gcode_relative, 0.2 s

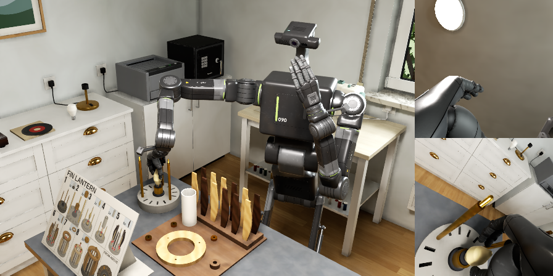R 360 -488 977, -2 10 -99, -57 -82 -7, 40, tips 15 19 124, 23 74 125, 6 74 126, -10 40 66, -21 39 59. L 222 38 1453, -58 -62 53, -65 -4 -76, 96, tips 15 12 123, 21 -106 124, 4 -106 125, -13 -107 122, -28 -104 102. Base. Camera 1668 295 1885, -83 -35 -44, -39 92 0

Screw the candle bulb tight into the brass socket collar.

T1 G91 G1 X0.4 Y0.9 Z0.2 A0.2 B0.1 C24.0 S40.3
T2 G91 G1 X-0.5 Y-0.2 Z0.1
